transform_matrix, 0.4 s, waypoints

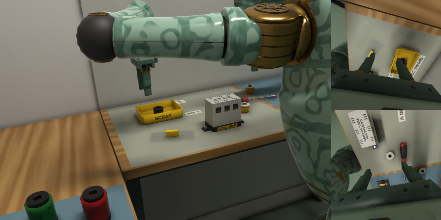R 444 57 977, -1 1 -100, 100 0 -1, 85. L 465 399 950, 0 1 -100, 100 0 0, 60. Base. Camera -384 592 1220, 89 -26 -37, -32 -95 -8
right matrix: 0.005 1.000 -0.011 0.444 1.000 -0.005 0.008 0.057 0.008 -0.011 -1.000 0.977; gripper: 0.085
left matrix: -0.001 1.000 -0.004 0.465 1.000 0.001 0.006 0.399 0.006 -0.004 -1.000 0.950; gripper: 0.060
base: 0.000 0.000 0.000

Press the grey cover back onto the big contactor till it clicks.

done
